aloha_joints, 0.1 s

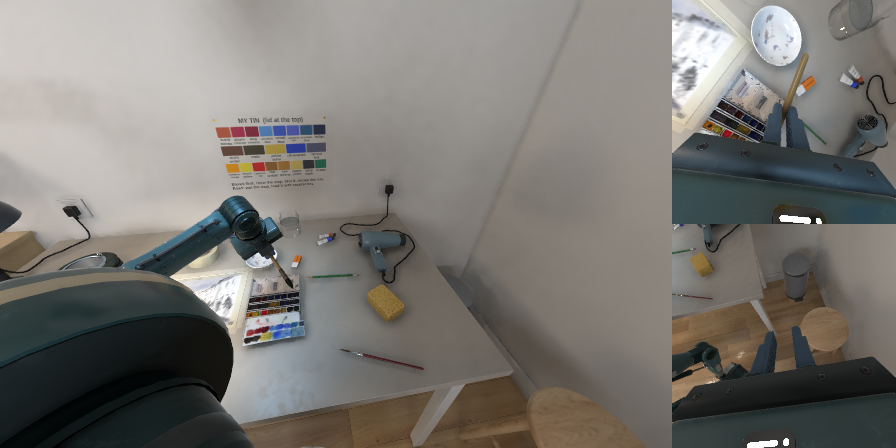R joints 1 39 38 127 78 -102 152, 384 -365 243, 57 42 -70, 65 -76 8, 23. L joints -14 61 21 118 48 -87 85, 399 492 141, 39 23 -89, 89 -35 30, 8. Torso joints 368. Base. Head 35 33. Camera 102 51 565, 69 48 -55, 57 -82 0
[-0.247, 1.068, 0.365, 2.055, 0.832, -1.522, 1.484, 0.08, 0.019, 0.685, 0.665, 2.212, 1.355, -1.775, 2.645, 0.21, 0.368, 0.000, 0.000, 0.000, 0.607, 0.580]

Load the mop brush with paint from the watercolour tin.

[-0.286, 1.033, 0.396, 2.088, 0.825, -1.536, 1.503, 0.00, 0.019, 0.685, 0.665, 2.212, 1.354, -1.775, 2.645, 0.21, 0.368, 0.000, 0.000, 0.000, 0.604, 0.580]
